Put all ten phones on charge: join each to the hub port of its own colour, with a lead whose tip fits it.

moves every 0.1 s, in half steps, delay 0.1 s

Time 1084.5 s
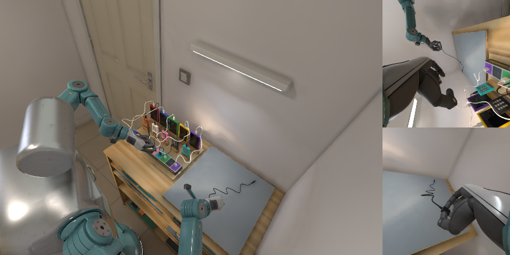C545 R542708347496595531596496526004t518533607i518559609m506545563e510676254 L473694412572548551441502581023t516478607i516425608m506456574e376658459

R468450530494464498500 L510520480505504493500i500505500
R468450530493464497500t499508495i502488493 L510520480503504493500i501505500
R468452530491464496500 L510518480503504493500t500504500i501505500
R465452531492462494500 L510518480505504493500i501505500
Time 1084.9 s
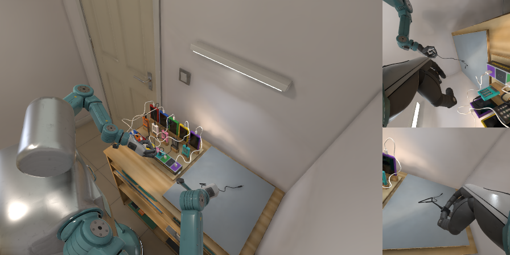C545 R534697353491597523586495551004t518533607i518559609m506545563e513674259 L476697408576542550444503583019t516478607i517432608m506456574e380665458

R465452531493462495500 L510518480504504495500i501505500
R468452530493464495500 L510518480502504494500i500505500
R471452529492464494500 L510520480503504493500i500505500
R471452527492464492500 L510520480505504493500i500505500
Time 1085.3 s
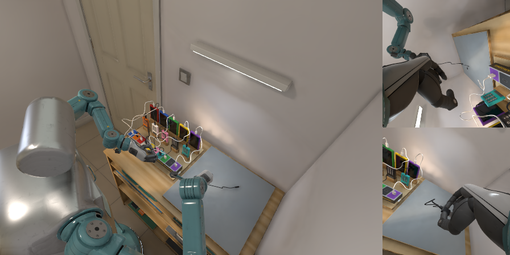C545 R528688358490598516571495570004t518533607i518559609m506545563e516674265 L478701404578538549446503584019t516481607i518437608m506456574e383669457

R472452525494464493500e517480542 L510520480505504493500i501505500
R475452524497464492500e515478537 L510518480505504493500i500501500
R477452523497466492500 L509518480503506493500t500493498i501505497m500500499
R477454523496466490500 L509518480503506493500t500498500i500503500m501500500
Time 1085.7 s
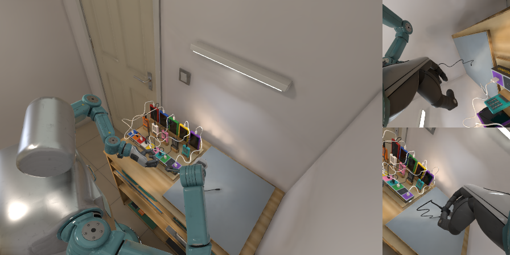C545 R522678364493599510549495587004t518533607i518559609m506545563e520670275 L480705400581532548448503586017t516481607i518441608m506456574e386675455

R478454521498466490500 L510520480505504493500t501495500m501500500e515520489
R481454520498464488500 L510518480505504493500t501496500m500500501
R484454517499464487500 L511518479502504494500t501495500m499500500
R484454517501466487500 L510520480502504494500t500495500
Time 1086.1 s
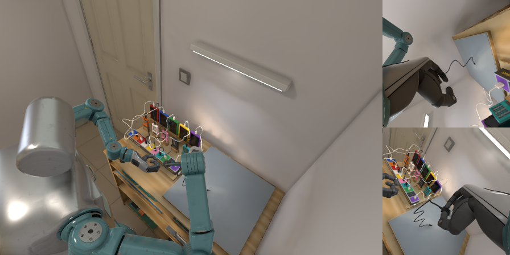C545 R518668368499600507524494597004t518533607i518559609m506545563e522666283 L482708395585527546452503587009t517474606i518444608m507457574e389680453

R487454516501466487500 L510520480505504493500t500495500
R489454515501466487500 L510518480505504493500t500495500
R490454513504466486500 L510518480505504493500t500495500
R490454513504466486500 L510518480503504493500t500495500
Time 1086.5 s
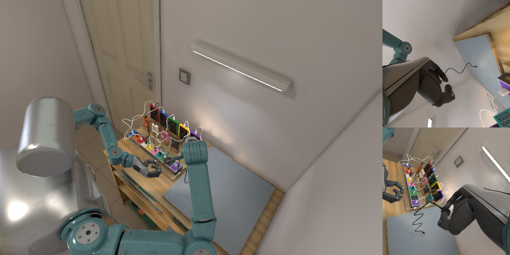C545 R516658371507599508499492600004t518533607i518559609m506545563e523661291 L485712391587522544454502589003t517468606i519444608m506457574e391686450

R490456513504466486500 L510518480503504493500t500495500
R492456514504466484500 L511520483504504495500t501496497i501505497
R492456514504466484500 L510518480504504495500t502489493i503512493m500500497
R491454511502466486500 L511518479503504493500t500501500i500499500m500500501
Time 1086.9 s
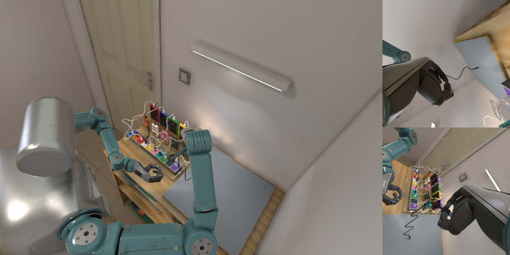C545 R514648374515598514472490596004t518533607i518559609m506545563e524656297 L487716387589516542457502590000t518462605i519446607m506457574e393691446

R491454511502466486500t499509495i503487492 L510518480503504493500t499502502m500500501
R493456512504466486500t499511494i503485491 L510518482505504493500e512514488
R493460512504468486500t500513493i503483489 L510518482504504495500
R494464510503472488500t501515492i501482488 L509516484502504494500t500500501
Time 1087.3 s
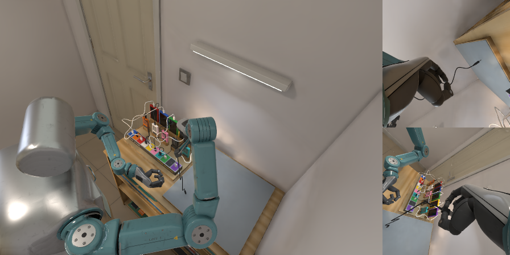C545 R513639377521596521448493585004t516533607i521559609m506545563e523650304 L489720383591510540459501591000t517462606i519444607m506457574e395695443

R494466508502476490500t502511494i502485490m500501499 L506514485502504494500
R492470508502476490500t502508495i503488492 L506512485504504495500
R495474507502478490500 L507512488503502497500
R497476507501482492500e494474504 L506510490502502496500
